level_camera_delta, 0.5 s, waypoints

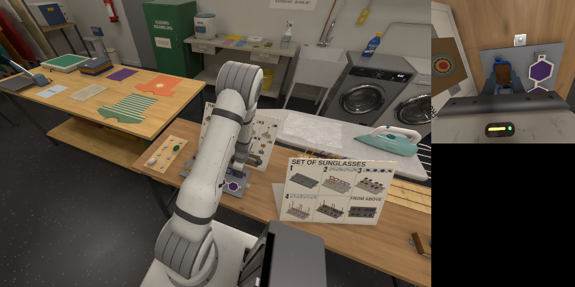R 123 753 510, 0 100 0, -40 0 -92, 31. Base. Head -69 46. Camera 1634, 0 72 69, 100 0 0

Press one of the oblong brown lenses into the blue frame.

R501500501500500500515 B500500500
